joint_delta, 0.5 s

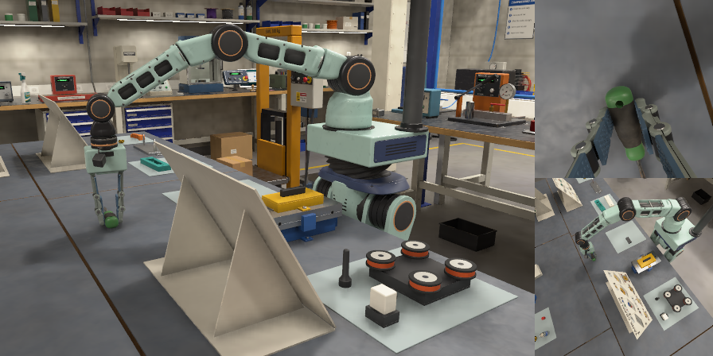R joints 15 71 -1 51 1 58 -97, 673 -186 29, 0 -1 -100, 99 -15 0, 31. Torso joints 443. Base. Camera 965 1031 442, -52 -81 -26, -84 54 0

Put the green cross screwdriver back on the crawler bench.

R507505506490505509493519 B500500500
